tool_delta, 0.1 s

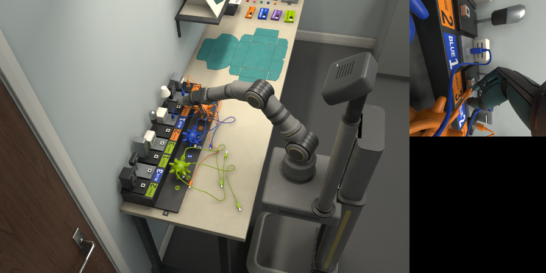R -185 1380 1360, -1 79 61, -100 -4 3, 11, tips 13 22 105, 13 56 105, 5 36 62. Base. Camera 1491, -5 77 64, 100 7 0

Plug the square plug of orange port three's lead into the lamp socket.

R504499515500500500499t500500500i500500500m500500500 B500500500
